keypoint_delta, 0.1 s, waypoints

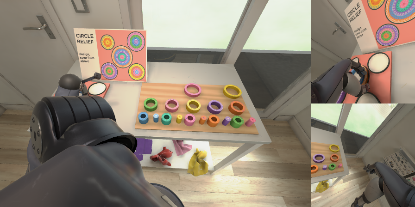R 405 262 143, 0 100 0, 76 0 66, 96, tips 15 -12 123, 21 106 124, 4 106 125, -13 107 122, -28 104 102. L -371 539 486, -5 100 8, 53 10 -84, 26, tips 15 -26 125, 24 -68 126, 6 -68 125, -10 -41 65, -22 -40 58. Base. Head 49 52. Camera 610, 0 79 62, 100 0 0

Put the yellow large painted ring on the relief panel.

R500501501 L578501519498499494510499510t500501499i501499499m500500500r500501501l500500501 B500500500 E498500
